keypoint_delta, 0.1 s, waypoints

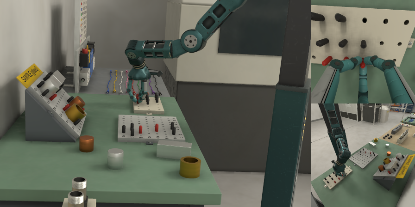R -50 460 1906, 0 100 0, -39 0 -92, 6, tips 0 -11 152, 9 5 151, -11 6 152. Base. Camera 499, 1 24 97, 100 -6 0

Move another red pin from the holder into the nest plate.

R500469498496500495501500506t500513493i486492491m517490489 B500500500
